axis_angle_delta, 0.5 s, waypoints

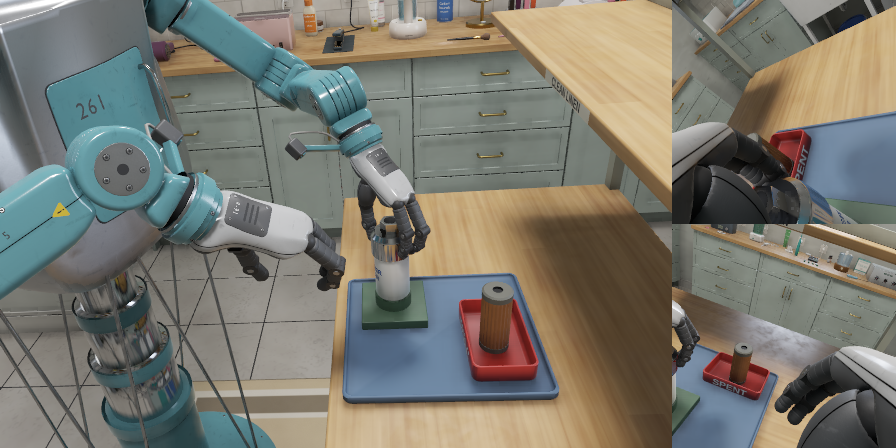R 422 -166 1034, -4 40 -91, 99 10 0, 55, tips 15 12 124, 21 82 125, 4 82 125. L 485 54 938, 0 1 -100, -84 54 0, 50, tips 16 -14 124, 21 -79 125, 4 -80 125. Base. Camera 621 -611 1378, -26 82 -51, 96 26 -9

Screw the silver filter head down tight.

right position: 0.0 0.0 0.0; gripper: 5.6; thumb: 0.0 0.0 0.0; index: 0.0 0.0 0.0; middle: 0.0 0.0 0.0
left position: -0.1 0.3 0.0; rotation: 0.00 0.01 -1.00 59.9; gripper: 3.6; thumb: -0.1 -1.5 -0.2; index: 0.0 1.0 -0.1; middle: 0.0 0.6 -0.1
base: 0.0 0.0 0.0
